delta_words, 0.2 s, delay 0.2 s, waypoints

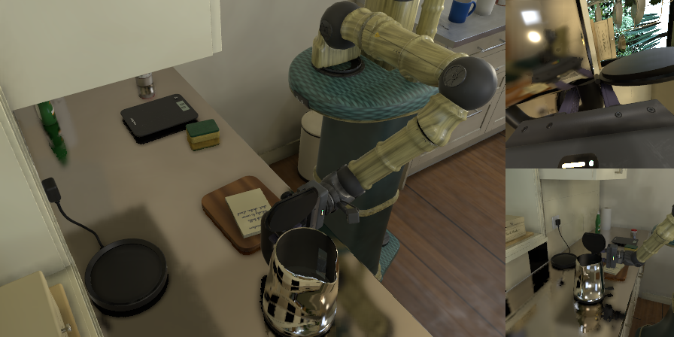R 51 696 600, -76 0 -65, 1 -100 -1, 36. Camera 880, 0 66 75, 100 0 0

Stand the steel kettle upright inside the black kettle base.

R up 17 away 1 tipnear 1 close 36
